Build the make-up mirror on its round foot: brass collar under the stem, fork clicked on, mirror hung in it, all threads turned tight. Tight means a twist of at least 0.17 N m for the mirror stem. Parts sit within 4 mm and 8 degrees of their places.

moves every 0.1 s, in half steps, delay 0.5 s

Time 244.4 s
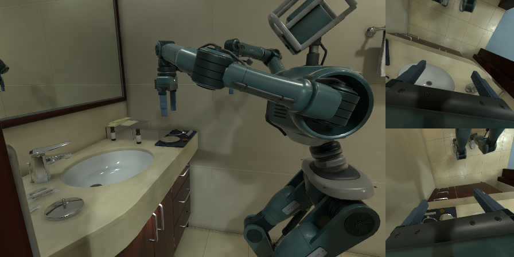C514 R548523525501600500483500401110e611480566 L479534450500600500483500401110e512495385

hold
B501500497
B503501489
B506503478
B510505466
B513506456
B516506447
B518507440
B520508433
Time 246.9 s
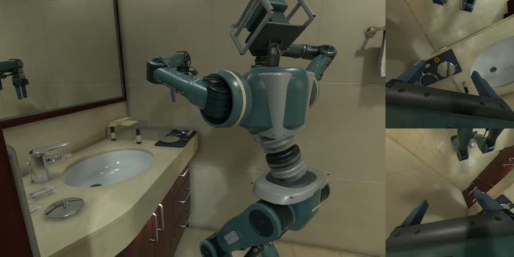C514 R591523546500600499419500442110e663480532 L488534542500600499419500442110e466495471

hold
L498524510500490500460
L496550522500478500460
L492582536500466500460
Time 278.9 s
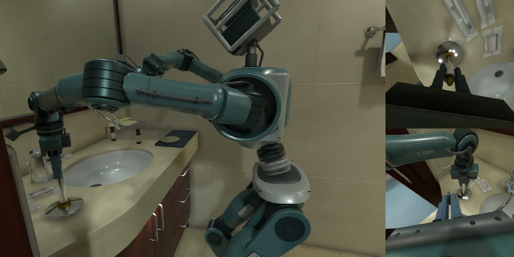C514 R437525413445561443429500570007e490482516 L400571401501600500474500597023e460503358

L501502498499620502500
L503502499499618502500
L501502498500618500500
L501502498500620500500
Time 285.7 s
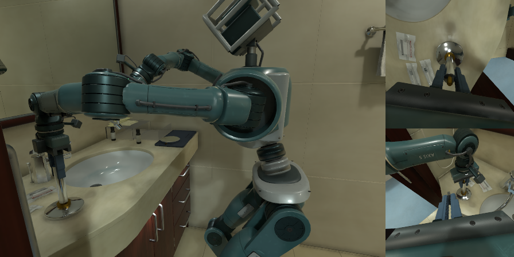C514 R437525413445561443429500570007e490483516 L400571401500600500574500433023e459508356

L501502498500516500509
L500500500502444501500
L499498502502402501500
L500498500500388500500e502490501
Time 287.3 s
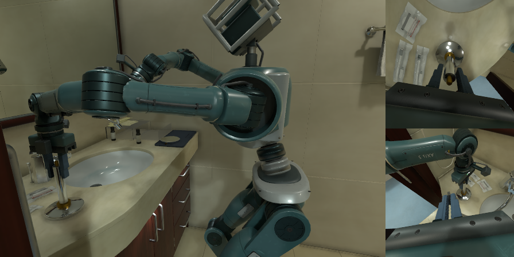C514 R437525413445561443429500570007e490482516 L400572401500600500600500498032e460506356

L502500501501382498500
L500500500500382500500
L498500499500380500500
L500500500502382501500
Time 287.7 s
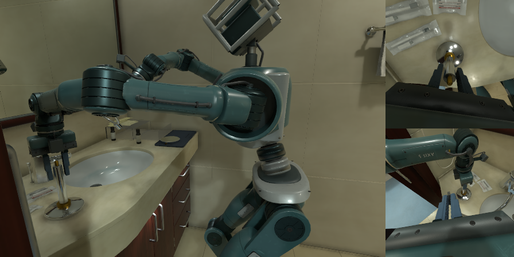C514 R437525413445561443429500570007e490483516 L400572401500600500564500577032e460505357

L500500500502380501500e503484503
L500500500500382500500
L500498500501382498500
L500500500503382499500
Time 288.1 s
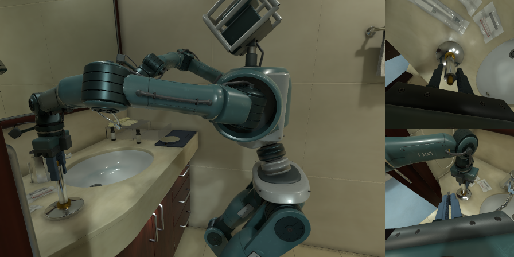C514 R437525413445561443429500570007e490483516 L400572401500600500480500598032e460503358

L500500500500392500500
L500500500500410500500
L500500500500446500500
hold
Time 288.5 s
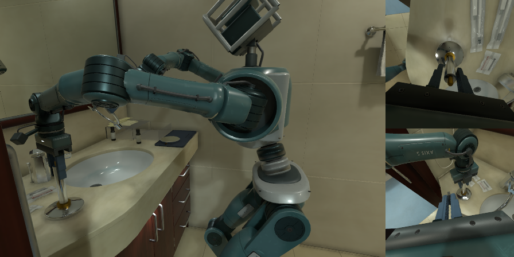C514 R437525413445561443429500570007e490483516 L400572401500600500411500546032e460501359

L500500500500498500500
hold
L500498500500506500468
L500500500500538500500
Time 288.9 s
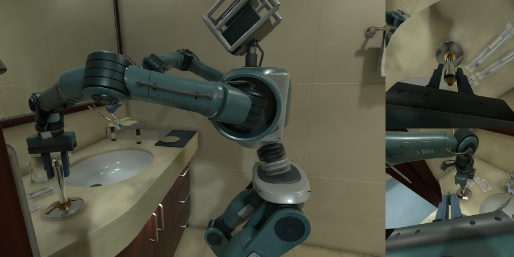C514 R437525413445561443429500570007e490483516 L400572401500600500405500469032e460499360

L500500500500576500500
L502502501500600500500e499504497
L502502501500612500500
L502502501498618499500
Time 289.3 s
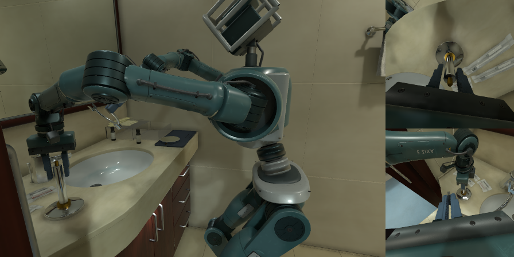C514 R437525413445561443429500570007e490483516 L400572401500600500408500461032e460499360

L502502501497620501500
L502502501499620502500
L503502499499618502500
L502502501497618501500
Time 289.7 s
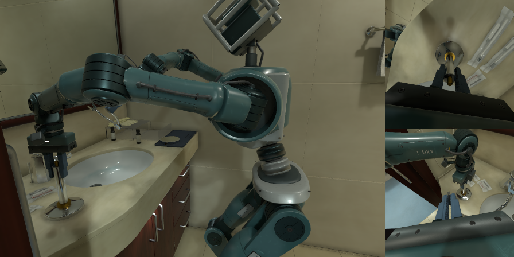C514 R437525413445561443429500570007e490482516 L400572401500600500400500509023e460500359

L500502500497620501500
L501502498499620502500e499504497
L501502498499618502500
L503502499499618502500
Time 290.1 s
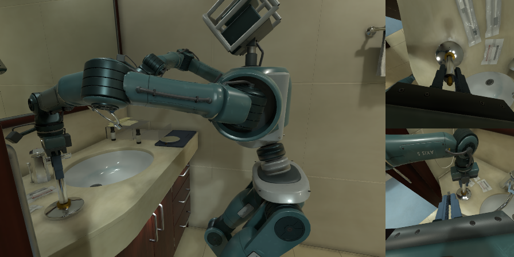C514 R437525413445561443429500570007e490482516 L400571401500600500444500583023e460503358

L501502498499618502500
L501502498499620502500
L501502498499618502500
L501502498499618502500
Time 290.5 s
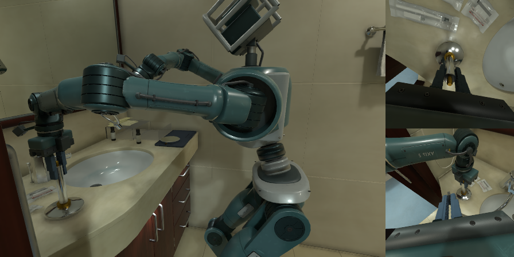C514 R437525413445561443429500570007e490483516 L400571401500600500540500592023e460505357

L501504498499620502500e501502496
L501504498500620500500
L501502498500620500500
L501502498500618500500
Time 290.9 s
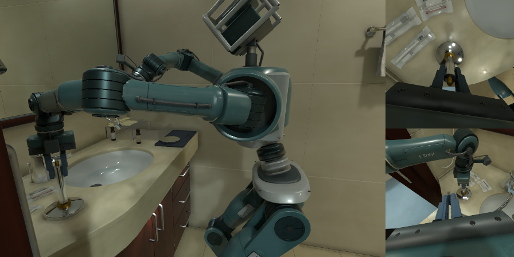C514 R437525413445561443429500570007e490482516 L400571401500600500593500537023e459506357

L501502498500618500500
L501502498500618500500
L501502498500618500500e501504496
L501502498500608500500
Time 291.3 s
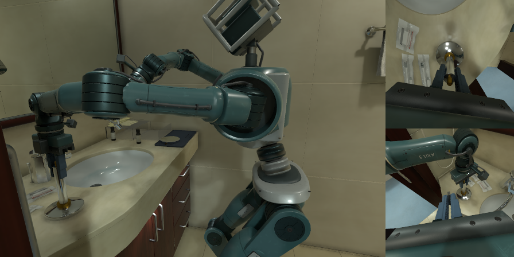C514 R437525413445561443429500570007e490483516 L400572401501600500587499451023e459507357

L501502498500586500510
L501502498500518500509
L500502500502444501500
L499500502502402501500e503490499
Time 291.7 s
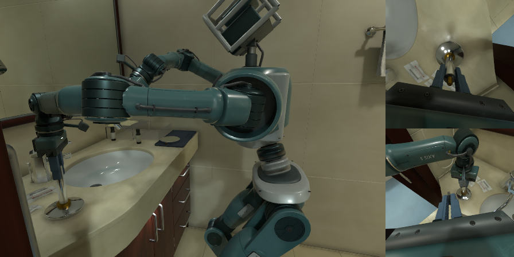C514 R437525413445561443429500570007e490483516 L400572401500600500516500401023e459509356

L499498502500388500500
L499498502500382500500
L500500500500380500500
L500500500500382500500
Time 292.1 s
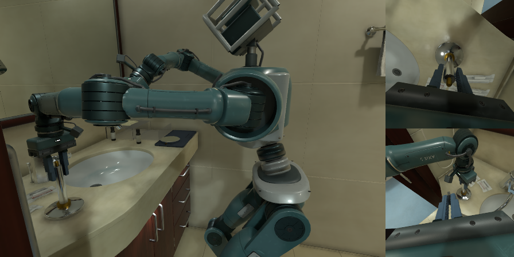C514 R437525413445561443429500570007e490483516 L400572400500600500471500404032e459510356

L500500500502380501500
L500500500502380501500e503488499
L500500500500382500500
L499498502500382500500
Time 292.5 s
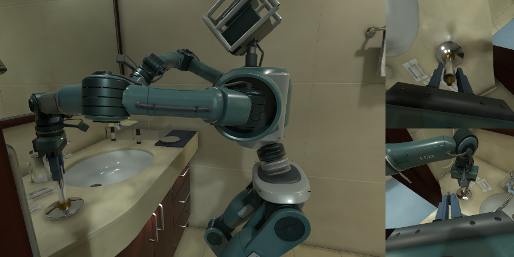C514 R437525413445561443429500570007e490483516 L400572401500600500542500409032e459509356

L500500500500382500500
L500500500502382501500
L500500500502380501500
L500500500500382500500e503486503
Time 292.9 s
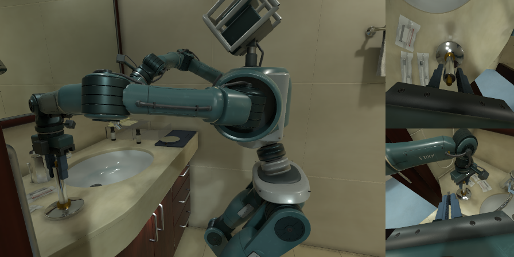C514 R437525413445561443429500570007e490482516 L400572401500600500599500487032e459507357

L500500500501382498500
L500498500500382500500
L500500500500380500500
L500500500502382501500
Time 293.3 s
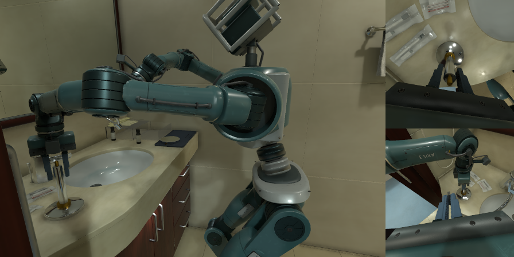C514 R437525413445561443429500570007e490483516 L400572401500600500579500561032e459506357

L500500500502384501500e501488503
L500500500500392500500
L500500500500414500468
L500500500500484500500
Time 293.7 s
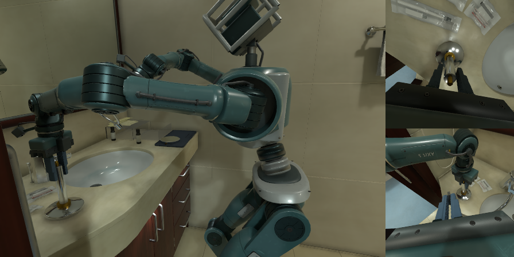C514 R437525413445561443429500570007e490483516 L400572401500600500491500600032e460504358

L500500500500556500500
L502500501500598500500
L502500501500612500500
L503502499498618499500
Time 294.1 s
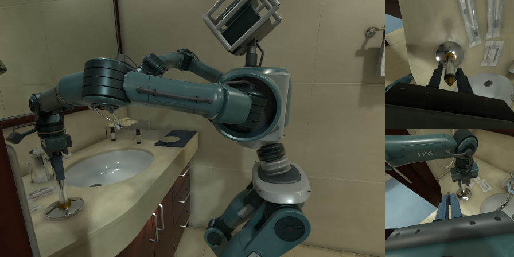C514 R437525413445561443429500570007e490482516 L400572401500600500421500561032e460502358

L503502499498620499500e501504498
L503504499498620499500
L503506499498618499500
L503506499498618499500
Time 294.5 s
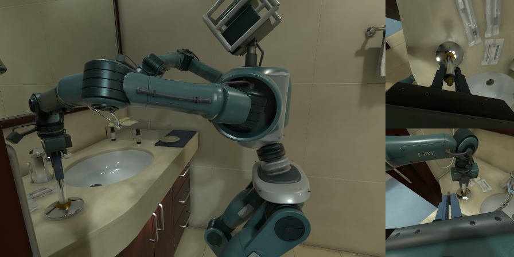C514 R437525413445561443429500570007e490482516 L400572401500600500444500583023e460503358

L503508499497618501500
L503508499499620502500
L501510498499620502500e499506497
L501510498497618501500
